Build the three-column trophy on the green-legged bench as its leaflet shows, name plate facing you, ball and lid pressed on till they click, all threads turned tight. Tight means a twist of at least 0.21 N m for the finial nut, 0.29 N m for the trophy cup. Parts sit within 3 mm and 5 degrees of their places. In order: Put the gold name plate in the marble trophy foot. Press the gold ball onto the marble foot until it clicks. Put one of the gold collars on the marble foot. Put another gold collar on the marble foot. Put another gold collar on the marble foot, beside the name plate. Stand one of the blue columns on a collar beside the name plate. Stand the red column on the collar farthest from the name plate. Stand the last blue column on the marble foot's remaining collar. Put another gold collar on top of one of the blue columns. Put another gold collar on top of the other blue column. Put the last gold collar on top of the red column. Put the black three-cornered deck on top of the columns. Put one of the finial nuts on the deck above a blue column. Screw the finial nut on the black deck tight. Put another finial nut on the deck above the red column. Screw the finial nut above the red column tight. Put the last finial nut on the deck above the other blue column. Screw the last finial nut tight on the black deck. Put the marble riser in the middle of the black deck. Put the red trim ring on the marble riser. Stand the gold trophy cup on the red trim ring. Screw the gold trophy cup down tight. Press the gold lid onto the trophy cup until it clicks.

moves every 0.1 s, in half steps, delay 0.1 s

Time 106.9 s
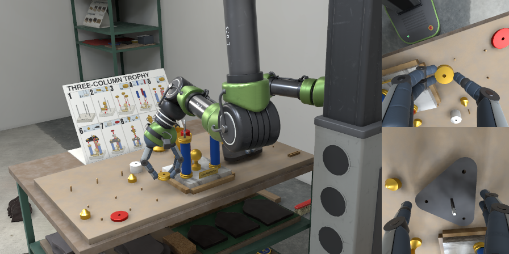C519 R531648624500600500556500417126t500425646i512574647m488574647e606582553 L472638550501600501402501480030t500523645i512476646m488477646e524581473

L491388607500516500500
L510394613500516500500
L531402615500516500500
L556410615500516500500
L573422612498516501500
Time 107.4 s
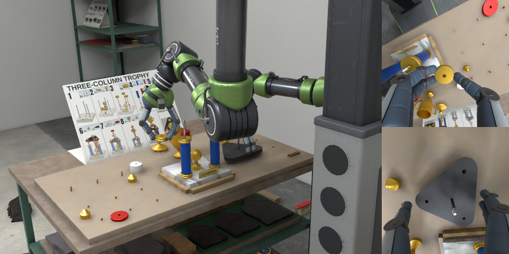C519 R531648624500600500556500417126t500425646i512574647m488574647e606582553 L472617572501600501400501491030t500523645i512476646m488477646e516582492

L587434610498516501500
L579458596500512500500
L563488573500508500500
L541510547500506500500
hold
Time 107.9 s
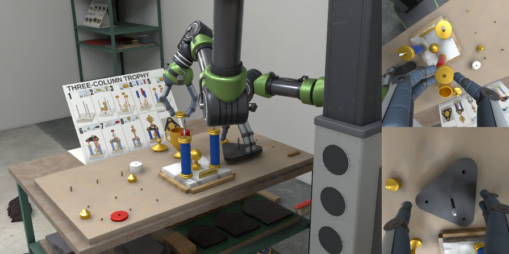C519 R531648624500600500556500417126t500425646i512574647m488574647e606582553 L486608591500600500400500499030t500523645i512476646m488477646e515580509

L509508509
hold
hold
hold
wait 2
L500502497502500496500
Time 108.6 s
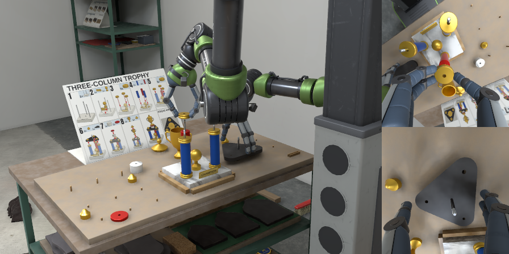C519 R531648624500600500556500417126t500425646i512574647m488574647e606582553 L488609593500600500400500501030t500523645i512476646m488477646e515579511

L499506496
L499512496501500494500
L499518496
L500532497500500497500
L502542499
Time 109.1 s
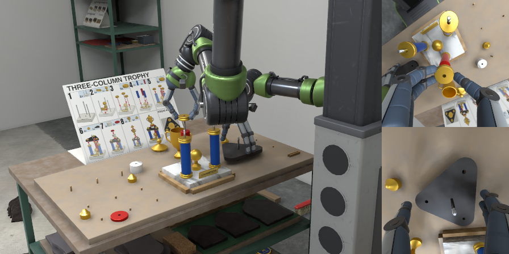C519 R531648624500600500556500417126t500425646i512574647m488574647e606582553 L488611593502600500400502501030t500523645i512476646m488477646e515580510

L502548499
L500548497
L500534497
hold
hold
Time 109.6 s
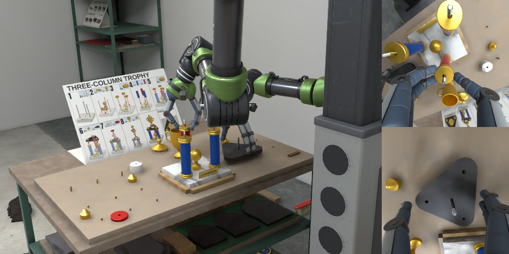C519 R531648624500600500556500417126t500425646i512574647m488574647e606582553 L488620593503600500400503501030t500523645i512476646m488477646e515580508

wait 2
R500500497
R500504497
R500508497
R500512497
R499514498
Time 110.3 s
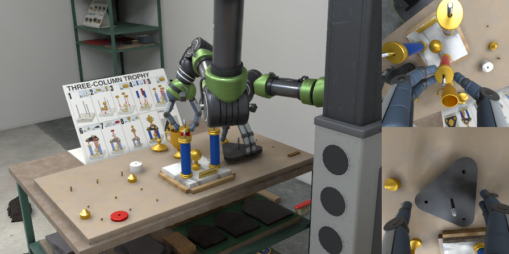C519 R531649623500600500556500417126t500425646i512574647m488574647e606582553 L488620593503600500400503501030t500523645i512476646m488477646e515580508

R499514498
R499514498
R500514497
R500514497
R500512497
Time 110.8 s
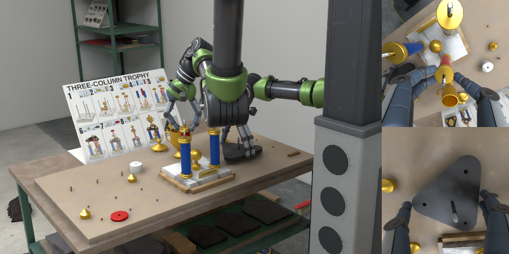C519 R531652623500600500556500417126t500425646i512574647m488574647e606582553 L488620593503600500400503501030t500523645i512476646m488477646e515580508

hold
hold
R502502499t500501500
hold
Rt500502500
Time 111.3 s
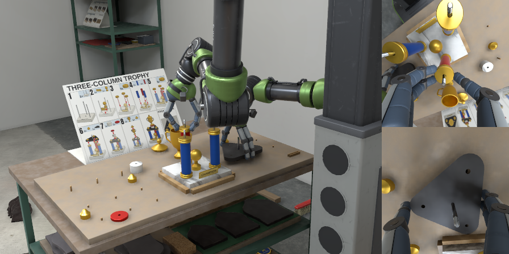C519 R531653623500600500556500417126t500424645i512574647m488574647e606582553 L488620593503600500400503501030t500523645i512476646m488477646e515580508

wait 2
Rt500501500
Ri500495500m500495500 Lt500496499i500504499m500505499
Lt500499500i500501500m500501500
Ri500499500m500499500 Lt500501500i500499500m500499500
Rt500509503i500499501m500499501 Lt500502500i500497500m500497500
Rt500516505i500493503m500493503 Lt500503500i500496500m500496500
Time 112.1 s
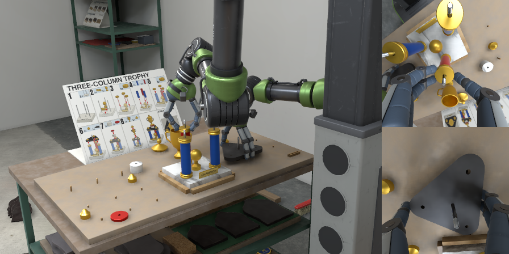C519 R531654623500600500556500417126t500425645i512571646m488571646e606582553 L488620593503600500400503501032t500525645i512475646m488476647e515580508

Rt500520505i500486504m500486504 Lt500505500i500495500m500495500
Ri500485505 Lt500505500i500497500m500496500
Ri500484504m500484504 Li500498500m500497500
Rt500517504 Lt500502500
Rm500485504
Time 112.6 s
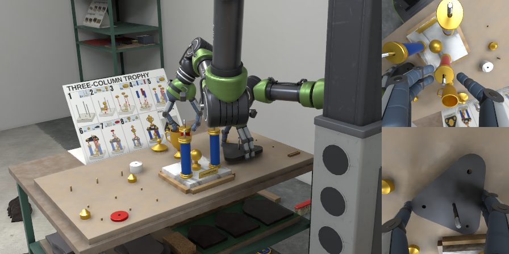C519 R531653623500600500556500417125t500429646i512571647m488571647e606582553 L488620593503600500400503501044t500531645i512470646m488470647e515580508

R500492497 L499492496
R498474497 L496470488
R488448494498500501500 L485454469
R469418485 L460452438
R450392475497500500500 L431468411
R435376465497502500500 L406494400
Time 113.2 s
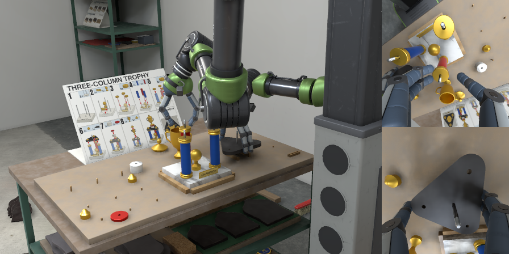C519 R529646622500600500556500417125t500429646i512571647m488571647e606582553 L485614588503600501400503501044t500531645i512470646m488470647e515581506

R428368461 L390518399
R426368455496502498500 L386536400
R429370445 L390548399500500503500
R436378428 L395552395
R441392407499498498500 L400556392
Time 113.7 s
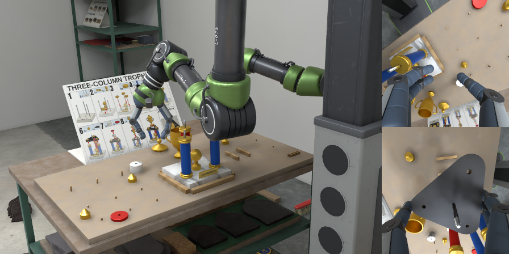C519 R515621614500600498555498417125t500429646i512571647m488571647e599582557 L463619569503600500400503501044t500531645i512470646m488470647e515582493

R439414388 L402558391501500504500
R432438379500496500500 L402560391
R423464376501498502500 L402560391499500506500
R423488390 L400562392
R439514416503500500500 L401562394
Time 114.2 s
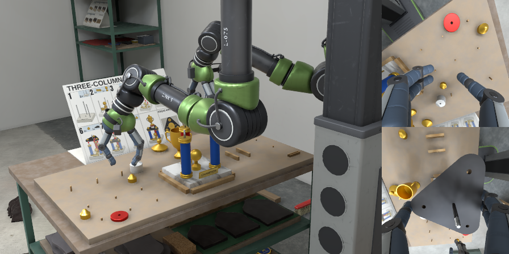C519 R501607593500600499557499418125t500429646i512571647m488571647e590580557 L444631548502600501400502501044t500531645i512470646m488470647e520582486

R459526446 L402562395
R482524471 L404560397
R493514487 L413558407
L433556427
L455548451
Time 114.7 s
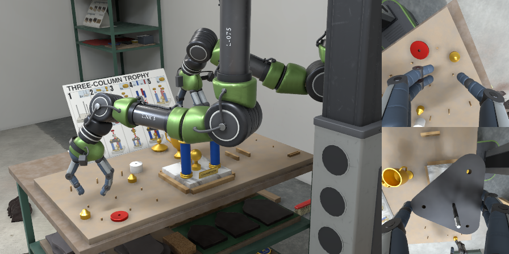C519 R494611584501600500557500418125t500429646i512571647m488571647e585580556 L425643529502600500400502501044t500531645i512470646m488470647e518582488

L476532473
L491516487500500503500
hold
hold
hold
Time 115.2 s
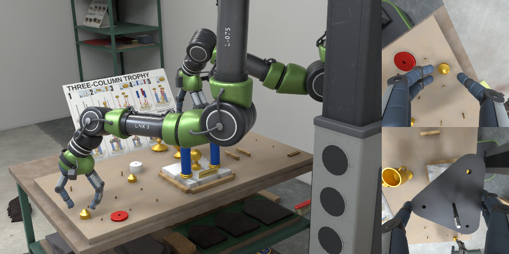C519 R494611584500600500557500418125t500429646i512571647m488571647e586580556 L420648524501600500400501501044t500531645i512470646m488470647e516582489

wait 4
R504498502 L503498500
L504498502
hold
hold
hold
